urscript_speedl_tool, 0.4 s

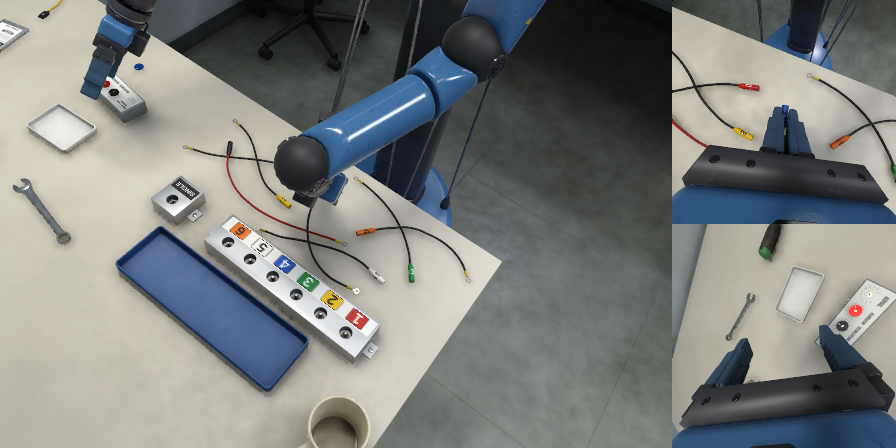R -364 650 730, -48 82 -33, -5 35 94, 94. L 38 727 575, 17 85 50, 90 7 -42, 8. Camera 779, 7 82 56, 100 -9 0

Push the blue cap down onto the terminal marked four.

speedl(in_tool([0.000, 0.000, 0.000, 0.00, 0.00, 0.00]), a=5) # right
rq_move(0) # right
speedl(in_tool([-0.052, 0.016, -0.162, 0.08, -0.90, 0.41]), a=5) # left
rq_move(255) # left
